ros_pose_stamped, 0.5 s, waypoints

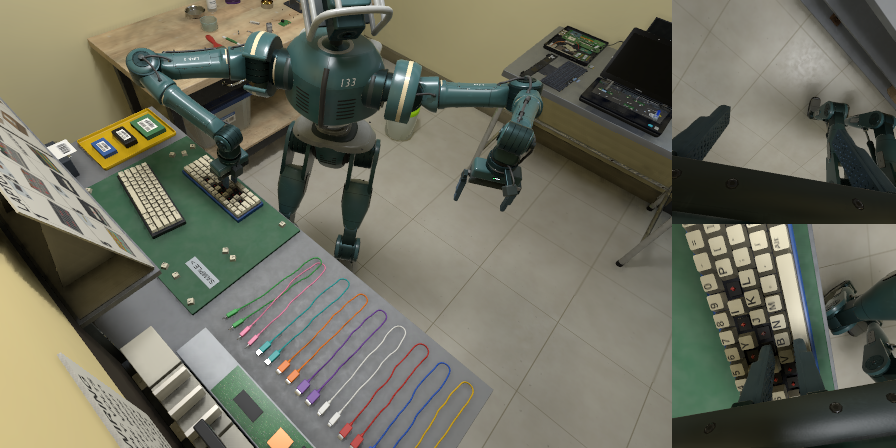R 278 -262 856, -8 -16 -98, -88 48 0, 22. L 322 472 1069, 0 0 -100, 0 -100 0, 110. Base. Camera 1074 210 1825, -60 -8 -80, -24 97 8
right_pose: {position: {x: 0.2785, y: -0.2624, z: 0.8557}, orientation: {x: 0.506, y: -0.858, z: 0.047, w: 0.076}}
right_gripper: {position: 0.0218}
left_pose: {position: {x: 0.3218, y: 0.4716, z: 1.0687}, orientation: {x: 1.000, y: 0.000, z: 0.000, w: 0.000}}
left_gripper: {position: 0.1100}
base: {forward: 0.0000, left: 0.0000, turn_left: 0.000}

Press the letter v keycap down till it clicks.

right_pose: {position: {x: 0.2776, y: -0.2629, z: 0.8605}, orientation: {x: 0.506, y: -0.858, z: 0.047, w: 0.076}}
right_gripper: {position: 0.0018}
